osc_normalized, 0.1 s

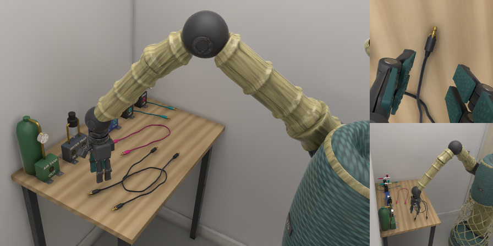R 804 -270 937, 1 1 -100, 61 -79 0, 50. Base. Camera 478 685 1856, 4 -82 -57, -99 -11 9

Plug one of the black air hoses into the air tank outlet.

[-0.006, 0.014, -0.071, 0.000, 0.000, 0.000, 0.47, 0.000, 0.000, 0.000]
